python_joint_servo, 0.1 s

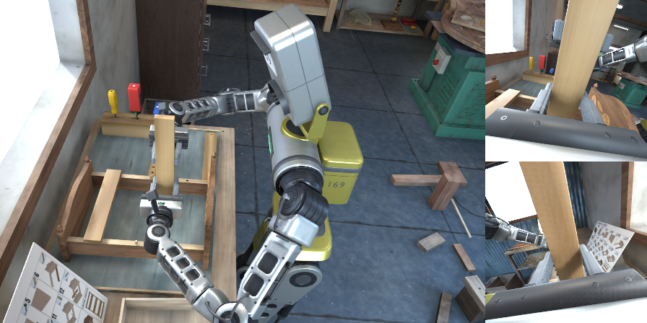R joints 39 44 -44 114 129 -42 -63, 390 -5 354, 0 100 0, 100 0 0, 50. L joints 34 42 -53 107 135 -41 -82, 390 -5 265, 0 -100 -1, -100 0 1, 50. Torso joints 468. Base. Camera 285 884 1166, -9 -74 -67, -99 2 11
right.servo_j([0.683, 0.764, -0.763, 1.997, 2.248, -0.740, -1.091])
right.gripper.move(0.050)
left.servo_j([0.599, 0.739, -0.917, 1.862, 2.363, -0.717, -1.423])
left.gripper.move(0.050)
torso.move(0.468)
base.move(0.000, 0.000, 0.000)

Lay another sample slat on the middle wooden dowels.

right.servo_j([0.682, 0.764, -0.762, 1.997, 2.249, -0.740, -1.092])
right.gripper.move(0.068)
left.gripper.move(0.039)
